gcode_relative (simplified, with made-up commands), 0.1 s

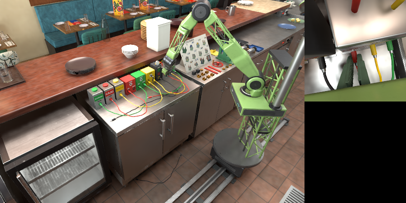R 756 -256 906, 8 -47 -88, -68 -67 30, 12. Base. Camera 761 1443 1913, 6 -79 -61, -100 -7 -1

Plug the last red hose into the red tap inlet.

G91 G1 X1.6 Y-2.4 Z0.0 A-0.2 B-0.3 C0.0 S0.0
